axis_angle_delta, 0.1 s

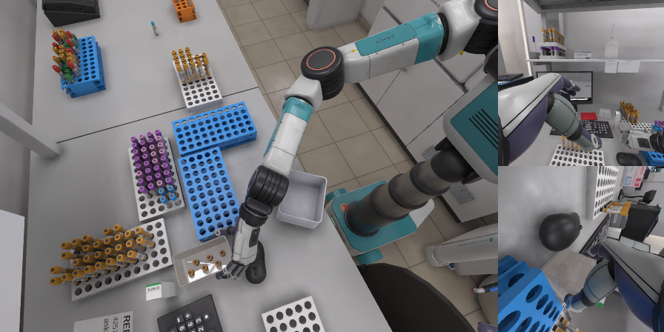R 722 13 64, 79 -12 -60, 1 98 -18, 74, tips 15 4 122, 21 95 121, 4 91 123, -12 89 120, -28 89 104. L 482 264 390, 57 -52 -63, -82 -40 -41, 93, tips 15 10 122, 21 -103 119, 4 -105 123, -13 -106 119, -28 -101 98. Camera 676 101 700, -14 -41 -90, -94 34 -1

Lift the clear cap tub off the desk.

right position: 0.0 0.0 0.0; gripper: 5.8; thumb: 0.2 3.0 -0.3; index: -0.1 -1.4 0.2; middle: 0.0 -1.1 -0.1; little: 0.0 0.1 0.0
